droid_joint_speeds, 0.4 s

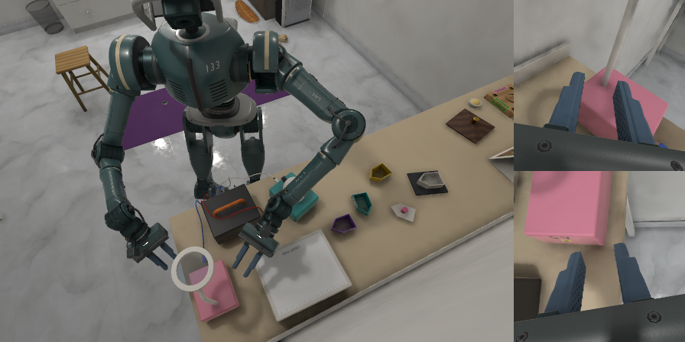R joints 43 24 -41 83 -125 66 -5, 594 -86 132, 41 49 -77, 66 -74 -13, 30. L joints 81 47 -114 94 -43 -21 -50, 616 147 174, 80 -52 -30, -54 -84 0, 30. Torso joints 437. Base. Camera 751 242 962, -51 -7 -86, -4 100 -6

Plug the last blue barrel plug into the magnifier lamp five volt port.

[0.00, -0.11, -0.08, 0.00, -0.21, 0.11, 0.37, 0.49, -0.01, 0.00, 0.01, 0.00, -0.01, 0.00, 0.01, 0.73, 0.000, -0.001, -0.001, 0.001]
